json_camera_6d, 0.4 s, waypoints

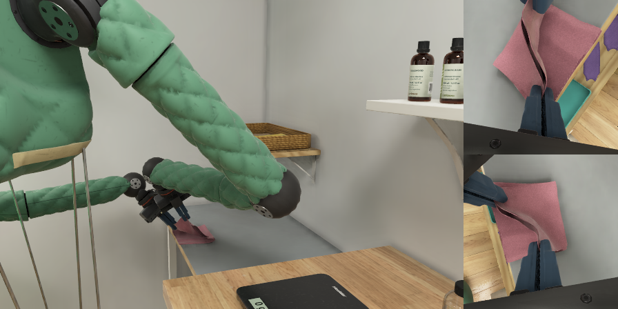R -158 211 1410, 38 76 53, 82 -54 18, 2. L -206 256 1487, 67 72 18, -60 67 -44, 2. Base. Camera 1360, 0 -98 -18
{"right": {"position": [-0.158, 0.211, 1.410], "rotation": [-0.421, -0.366, 0.830, 0.825, -0.536, 0.182], "gripper": 0.002}, "left": {"position": [-0.206, 0.256, 1.487], "rotation": [0.432, -0.189, -0.882, -0.600, 0.670, -0.438], "gripper": 0.002}, "base": [0.000, 0.000, 0.000]}

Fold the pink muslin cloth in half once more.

{"right": {"position": [-0.142, 0.203, 1.407], "rotation": [-0.437, -0.379, 0.816, 0.843, -0.489, 0.225], "gripper": 0.000}, "left": {"position": [-0.196, 0.230, 1.486], "rotation": [0.410, -0.150, -0.900, -0.687, 0.598, -0.413], "gripper": 0.002}, "base": [0.000, 0.000, 0.000]}
